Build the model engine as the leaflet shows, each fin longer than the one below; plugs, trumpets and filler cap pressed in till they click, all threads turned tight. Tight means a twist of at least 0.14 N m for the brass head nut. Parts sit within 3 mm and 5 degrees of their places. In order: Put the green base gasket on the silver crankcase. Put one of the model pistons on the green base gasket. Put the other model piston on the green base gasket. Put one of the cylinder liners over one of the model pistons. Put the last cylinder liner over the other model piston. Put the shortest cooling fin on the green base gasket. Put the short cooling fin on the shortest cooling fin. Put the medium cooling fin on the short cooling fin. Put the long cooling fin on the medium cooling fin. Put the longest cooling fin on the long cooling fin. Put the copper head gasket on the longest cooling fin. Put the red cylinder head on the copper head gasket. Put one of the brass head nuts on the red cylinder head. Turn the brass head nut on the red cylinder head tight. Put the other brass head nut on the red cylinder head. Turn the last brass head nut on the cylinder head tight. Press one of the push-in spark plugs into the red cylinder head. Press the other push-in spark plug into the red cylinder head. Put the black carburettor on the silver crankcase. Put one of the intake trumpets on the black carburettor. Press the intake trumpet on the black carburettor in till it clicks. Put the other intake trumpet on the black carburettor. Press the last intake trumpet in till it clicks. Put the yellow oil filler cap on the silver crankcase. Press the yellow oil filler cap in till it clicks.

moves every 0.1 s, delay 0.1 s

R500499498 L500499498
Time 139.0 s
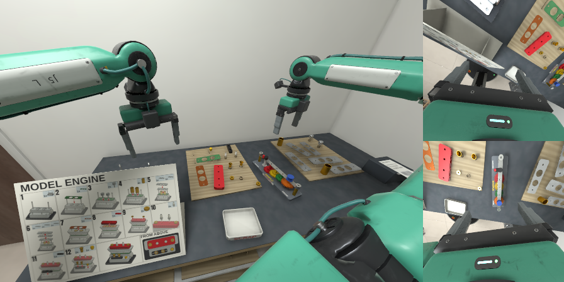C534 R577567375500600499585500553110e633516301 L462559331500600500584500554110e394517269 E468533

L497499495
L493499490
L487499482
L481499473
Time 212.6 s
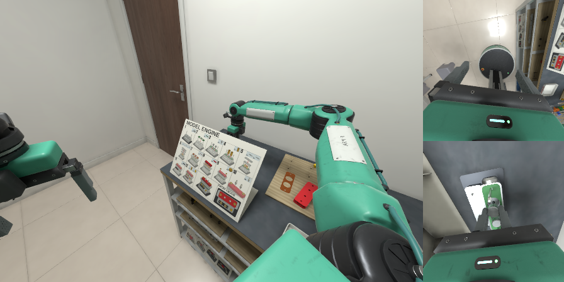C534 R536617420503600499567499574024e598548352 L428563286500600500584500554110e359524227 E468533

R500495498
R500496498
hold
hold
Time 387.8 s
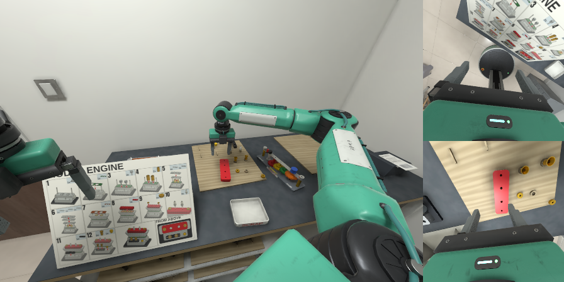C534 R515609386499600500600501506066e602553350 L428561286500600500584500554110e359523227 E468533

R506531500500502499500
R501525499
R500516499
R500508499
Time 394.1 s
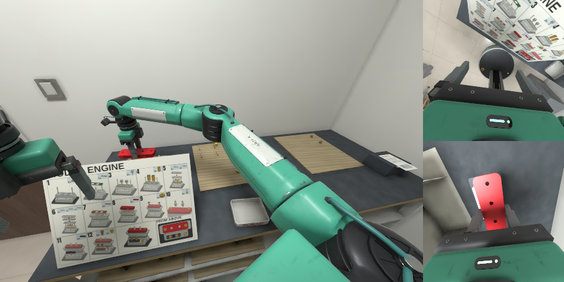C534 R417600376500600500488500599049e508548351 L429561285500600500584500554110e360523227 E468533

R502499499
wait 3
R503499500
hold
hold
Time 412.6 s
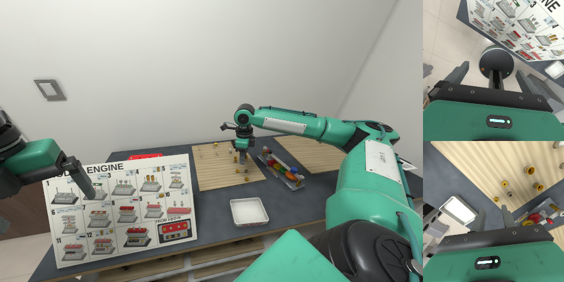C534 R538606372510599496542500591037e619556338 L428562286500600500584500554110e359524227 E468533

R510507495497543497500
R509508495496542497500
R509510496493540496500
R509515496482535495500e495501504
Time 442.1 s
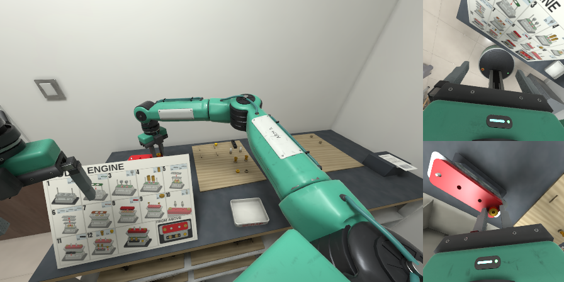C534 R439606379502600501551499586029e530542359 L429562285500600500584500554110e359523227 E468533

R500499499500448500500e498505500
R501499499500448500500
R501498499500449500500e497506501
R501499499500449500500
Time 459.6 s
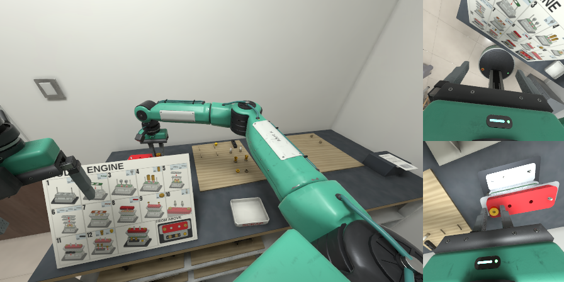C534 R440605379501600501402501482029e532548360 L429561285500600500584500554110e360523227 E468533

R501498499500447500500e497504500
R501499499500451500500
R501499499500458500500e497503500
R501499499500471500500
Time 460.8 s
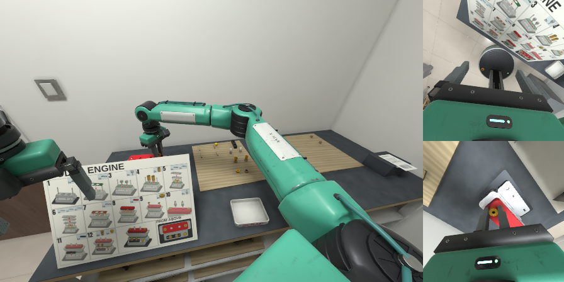C534 R440605379500600500458501409020e532550360 L429562285500600500584500554110e360524227 E468533

R501499500500523500500e497497499
R501499500500537500500
R501499500500547500500
R501499501500552500500e497497499
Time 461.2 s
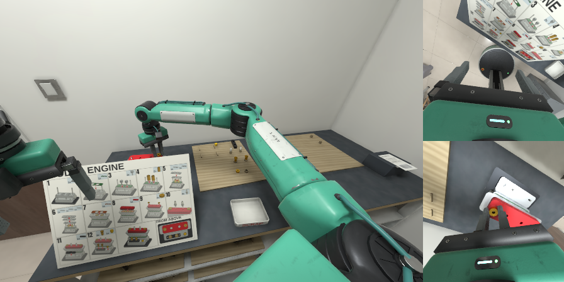C534 R440605379500600500425501434020e532549360 L429562285500600500584500554110e359523227 E468533

R501499501500553500500
R502499501501553500500
R502499501501553499500e496497499
R502499501500553499500
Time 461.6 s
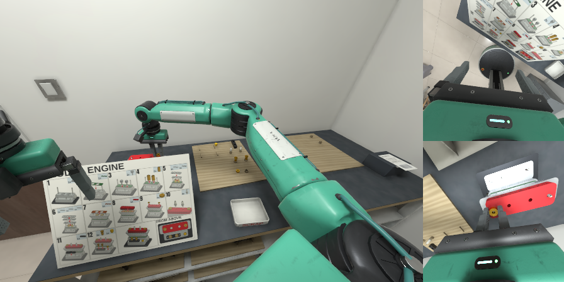C534 R439605379500600501400500508020e532548360 L429562285500600500584500554110e360523227 E468533

R502499501500553500500e498494498
R502499501501553500500
R502499501501553499500
R503499500500553499500e496497499
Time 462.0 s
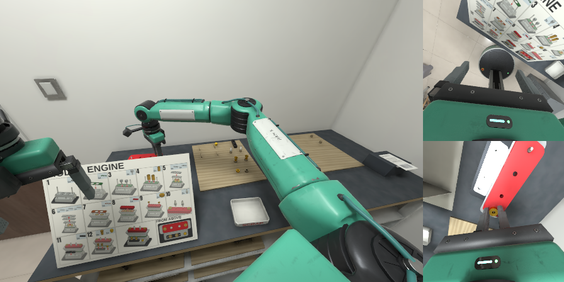C534 R439605379501600501436500577020e532545360 L429561285500600500584500554110e360523227 E468533

R503499500500554500500
R503499500500553500500
R503499500500553499500e496495498
R503499500500553499500
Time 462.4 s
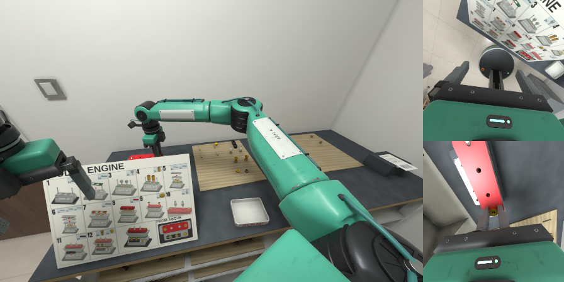C534 R439605379501600501511499599020e532544359 L429562285500600500584500554110e360523227 E468533

R503499499500553499500
R503499499500553499500e496495498
R503498499500553500500
R503498499500554500500
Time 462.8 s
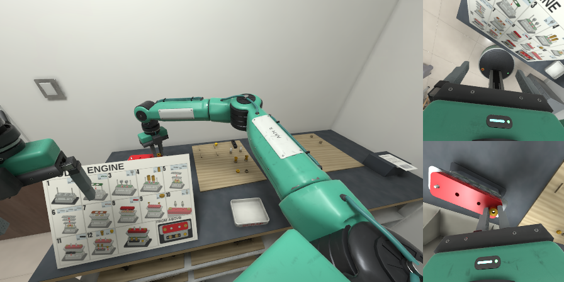C534 R439605379501600501579499561020e531542359 L429562285500600500584500554110e360523226 E468533

R502498499500554499500e496494497
R502498499500553500500
R502498498500552500500
R502498499500553500500e496494498
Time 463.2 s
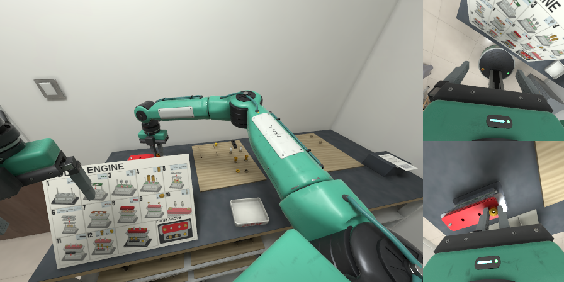C534 R440605379501600501599499485020e530539358 L429562285500600500584500554110e360523226 E468533

R502498498500553500500
R501498499500553500500e496494497
R501498499500553500500
R501498499500549500500e496494497
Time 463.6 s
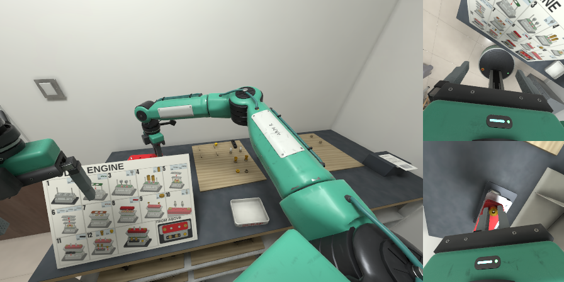C534 R440605379501600501557500418020e530536357 L429562285500600500584500554110e359523227 E468533

R501498499500543500500
R501498499500530500500
R501498499500513500500
hold
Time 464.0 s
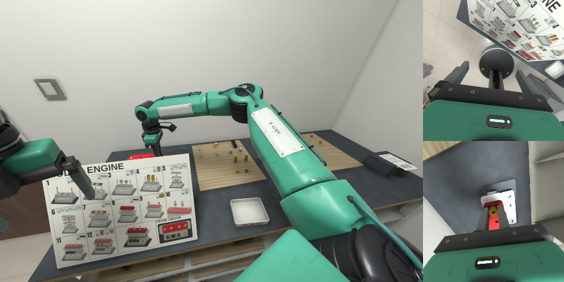C534 R440605379501600501506501400020e530534356 L429561285500600500584500554110e360523227 E468533

hold
R501498499500500500510
R501498499500500500509
hold
hold
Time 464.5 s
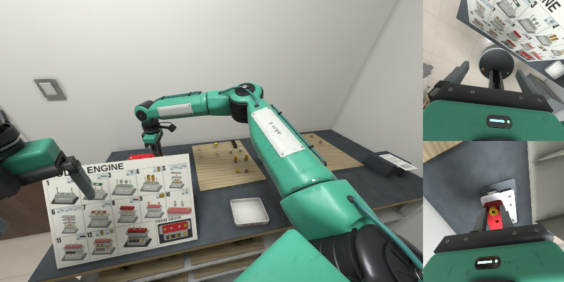C534 R440605379501600501505501400029e530533356 L429561285500600500584500554110e360523227 E468533

R501500499500497500500
R501500499500484500500
R501499499500470500500e497505501
R501499500500458500500
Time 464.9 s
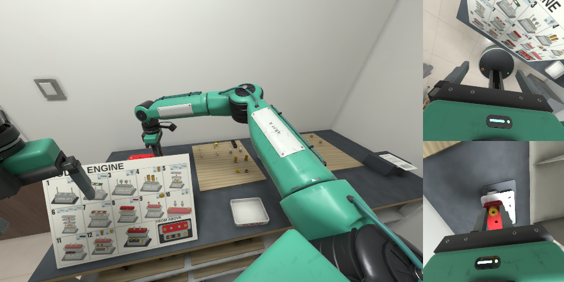C534 R440605379501600500516500401029e530534357 L429561285500600500584500554110e360523227 E468533

R500499500500451500500e498507501
R501499499500448500500
R501499499500447500500
R501499500500448500500e498509502
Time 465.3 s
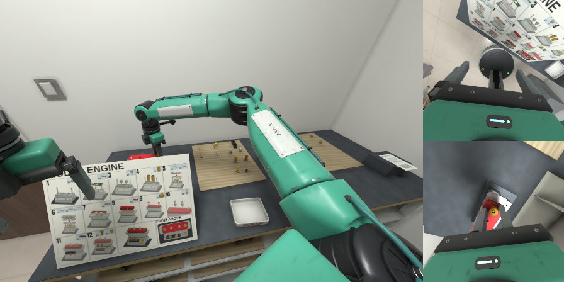C534 R440605379501600500577500436029e530536357 L429561285500600500584500554110e360523227 E468533

R501499500500448500500
R501499499500447500500e498507501
R501500499500448500500
R501499499500448500500e498506501
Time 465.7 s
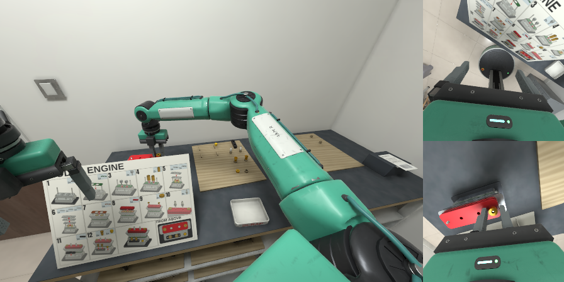C534 R440605379501600501599499511029e530540358 L429562285500600500584500554110e359523227 E468533

R501499499500448500500
R501499499500448500500
R501500499500447500500e497507501
R501499499500447500500
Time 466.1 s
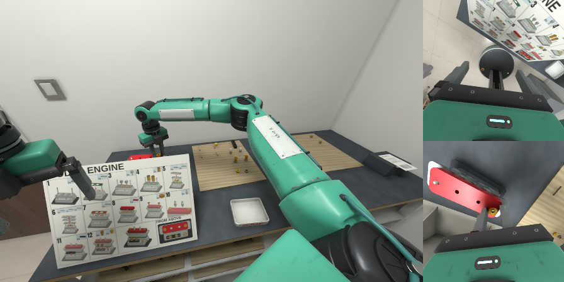C534 R440605379501600501562499579029e531543359 L429562285500600500584500554110e359523227 E468533

R501498499500447500500e497504500
R501499499500448500500
R500499500500448500500
R501499500500447500500e499504500
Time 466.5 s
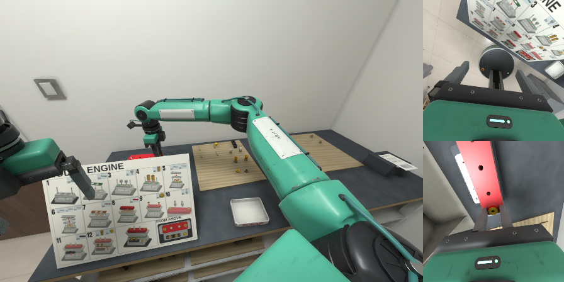C534 R440605379501600501486499599029e531544359 L429561285500600500584500554110e360523227 E468533

R501499499500447500500
R501499499501448500500
R501499499500448500500e499504500
R501499499500448500500
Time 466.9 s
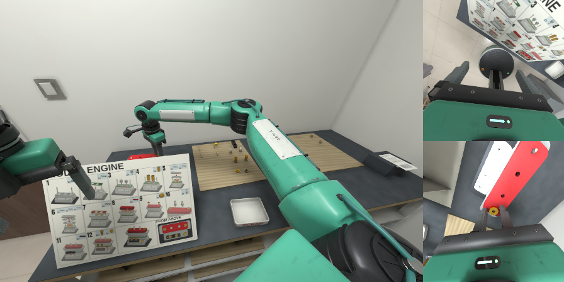C534 R440605379501600501418500558029e531546360 L429561285500600500584500554110e360523227 E468533

R500499499500447500500
R501500499500447500500e499504500
R501499500500448501500
R501498500500448501500
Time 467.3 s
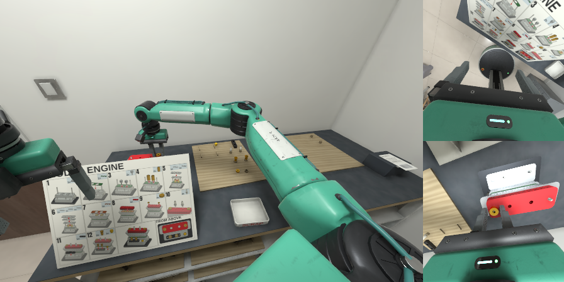C534 R440605379501600501402501481029e531548360 L429561285500600500584500554110e360523227 E468533

R501499499500449500500e497504500
R501499499500455500500
R500499499500463500500
R501500499500479500500
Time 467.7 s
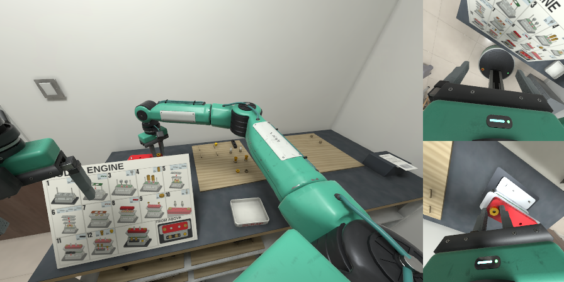C534 R440605379500600501442501419029e532549360 L429561285500600500584500554110e360523227 E468533

R501499499500493500500
hold
R500499499500500500471
hold
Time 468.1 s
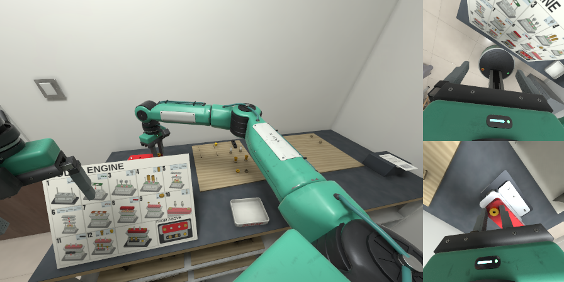C534 R440605379501600500458501409029e532550360 L429562285500600500584500554110e359523227 E468533

R501499499
hold
R501499500500503500500
R501499500500516500500e498497499
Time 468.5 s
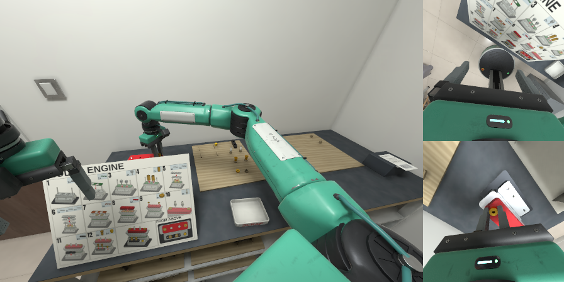C534 R440605379501600500459501409019e532550360 L429562285500600500584500554110e360523227 E468533

R501499500501531500500
R501499500501542500500
R501499500500549500500e498498499
R501499500500552500500
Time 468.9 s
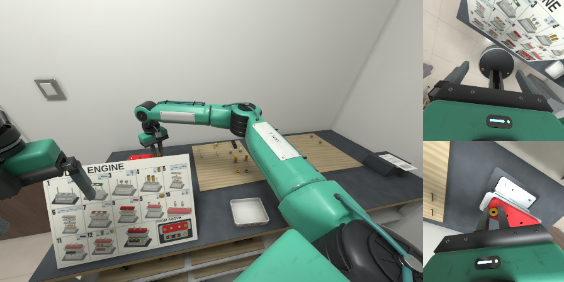C534 R439605379501600500425501434019e531549360 L429562285500600500584500554110e359523227 E468533

R502499500501553500500e499496499
R502499501501553500500
R502499501500553500500
R502499501500553500500e497497499
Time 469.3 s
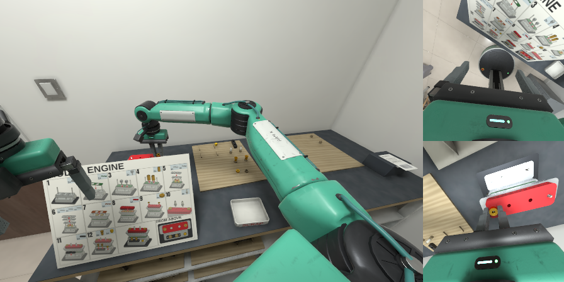C534 R439605379500600501400500507019e532547360 L429562285500600500584500554110e360523227 E468533

R502499500500552500500
R502499500500553499500e496495498
R502499500500553499500
R502499500500552499500
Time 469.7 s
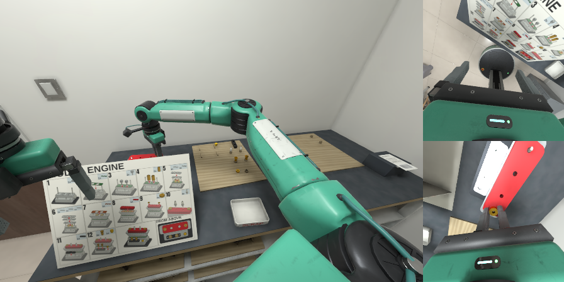C534 R439605379500600501429500570019e531545360 L429562285500600500584500554110e360523227 E468533

R503499500500552499500e496497499
R503499500500553500500
R503499500500553500500e497496499
R503499500500553499500
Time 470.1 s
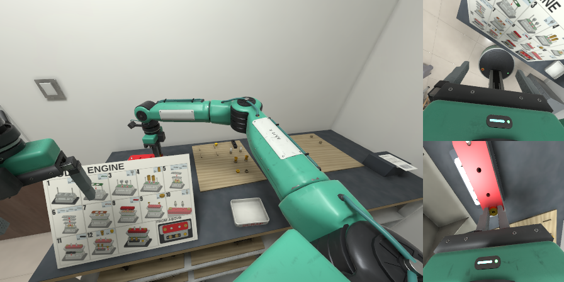C534 R439605379501600501511499599019e531544359 L429562285500600500584500554110e360523227 E468533

R502499499500553499500e495495498
R502499500500553499500
R502499500500553500500e497494498
R502499500501553500500
